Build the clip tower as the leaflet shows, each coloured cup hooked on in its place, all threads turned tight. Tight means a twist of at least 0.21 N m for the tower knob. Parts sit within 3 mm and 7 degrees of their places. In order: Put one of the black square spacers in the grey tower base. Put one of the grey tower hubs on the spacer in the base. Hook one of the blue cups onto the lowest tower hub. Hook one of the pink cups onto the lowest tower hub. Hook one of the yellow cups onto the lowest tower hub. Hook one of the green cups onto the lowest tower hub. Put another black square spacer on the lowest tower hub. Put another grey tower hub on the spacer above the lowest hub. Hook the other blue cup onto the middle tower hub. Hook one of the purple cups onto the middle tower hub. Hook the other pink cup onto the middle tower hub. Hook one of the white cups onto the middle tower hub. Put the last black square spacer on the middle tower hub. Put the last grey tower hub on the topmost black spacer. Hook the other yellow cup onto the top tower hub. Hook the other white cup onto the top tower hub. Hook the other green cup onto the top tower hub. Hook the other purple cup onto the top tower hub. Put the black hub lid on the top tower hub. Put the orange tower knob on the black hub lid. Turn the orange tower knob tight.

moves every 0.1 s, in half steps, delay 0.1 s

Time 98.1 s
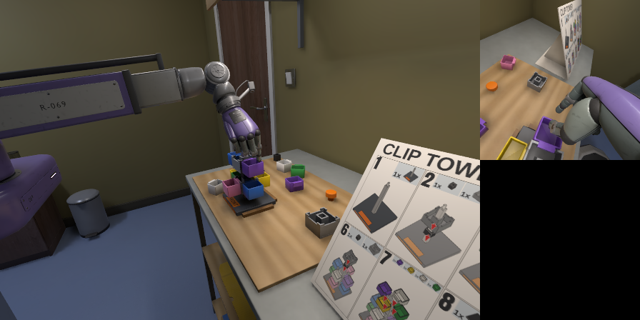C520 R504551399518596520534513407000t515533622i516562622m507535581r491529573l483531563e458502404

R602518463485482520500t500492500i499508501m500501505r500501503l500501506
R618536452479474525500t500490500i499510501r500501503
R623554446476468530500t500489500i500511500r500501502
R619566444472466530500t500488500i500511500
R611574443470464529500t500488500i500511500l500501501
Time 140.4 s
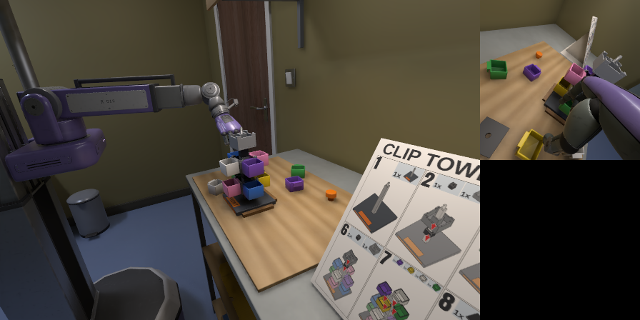C520 R489566454509600503545499411036t515510622i515585623m507537586r491532578l482532570e444513471

R478556527496504513500
R486534516497504508500
R493516507
hold
hold
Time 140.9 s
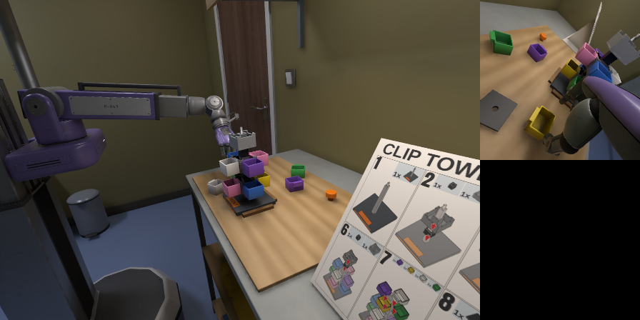C520 R485577459501600499543499410036t515510622i515585623m507537586r491532578l482532570e445524478

hold
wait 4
R502508500
R506520501502498500500
R508538503
R507548503
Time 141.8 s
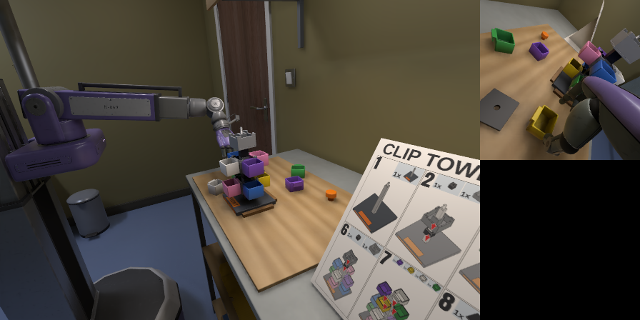C520 R486580460500600500543500410036t515510622i515585623m507537586r491532578l482532570e446525478

R502546502
R500532500500500500500i500495500
R500514498t500504500i500492500
R500504498t500507500i500492500
R500498498500502500500t500510500i500493500
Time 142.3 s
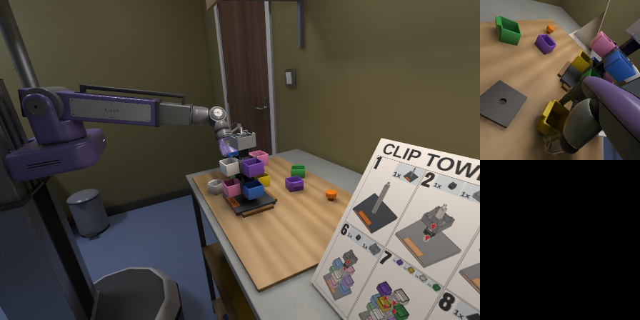C520 R487588460500600500544500410033t515511622i515581623m507537586r491532578l482532570e447532478

Rt500508500i500495500
Rt500498500
Rt501501499i501490499m500499498r500499497l501500498
Rt501507499i501486499m500498496r500499496l501499496
R498492500t501511498i501489499m500498496r500499496l502499496
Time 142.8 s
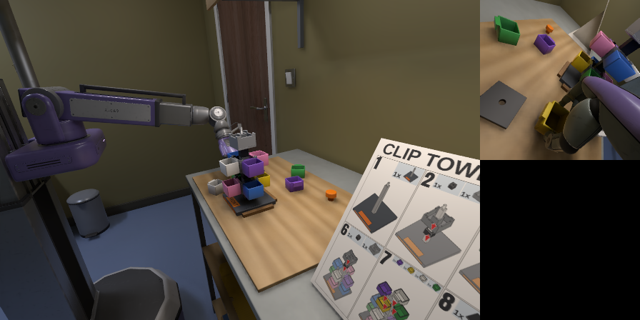C520 R487588460500600500543500410027t515514622i516575623m507536585r491531577l482532569e447532478

R498478500t501513498i501488499m500498496r500499496l502499496
R495456493t501513498m500498496r500499496l502500496
R489434481500498500500i501487498m500499496r500499496l501499496
R479414463502496500500m500499496r500499496l501499496
R468396446t500512498m500499496r500499496l500500497
